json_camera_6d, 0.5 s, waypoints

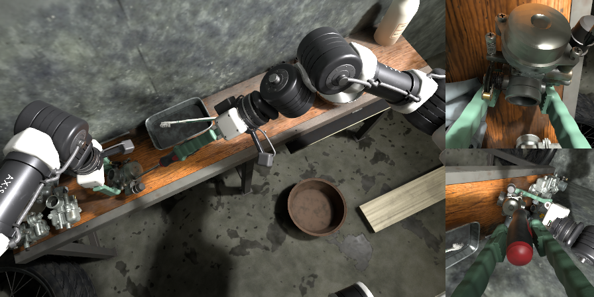R -77 1 659, -76 40 51, -42 31 -86, 26. L -295 86 816, 2 37 93, 21 91 -37, 42. Camera 805, -5 -37 -93
{"right": {"position": [-0.077, 0.001, 0.659], "rotation": [0.500, 0.863, 0.070, -0.416, 0.310, -0.855], "gripper": 0.026}, "left": {"position": [-0.295, 0.086, 0.816], "rotation": [0.978, -0.202, 0.062, 0.210, 0.905, -0.370], "gripper": 0.042}}

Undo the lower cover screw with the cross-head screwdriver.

{"right": {"position": [-0.068, -0.015, 0.662], "rotation": [0.468, 0.884, -0.002, -0.461, 0.242, -0.854], "gripper": 0.000}, "left": {"position": [-0.294, 0.087, 0.820], "rotation": [0.977, -0.203, 0.063, 0.212, 0.905, -0.370], "gripper": 0.033}}
